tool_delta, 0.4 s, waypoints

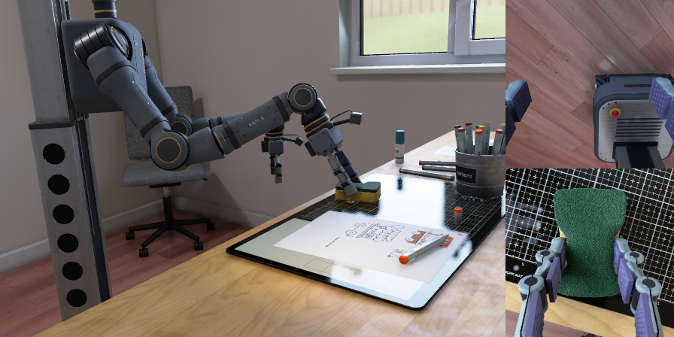R 211 321 1072, 46 86 -21, -42 0 -91, 44. L 58 459 1658, 0 100 0, 9 0 -100, 106. Camera 1109, -1 24 97, 100 6 0

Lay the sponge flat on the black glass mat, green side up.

R504502505500500500499 L500500500
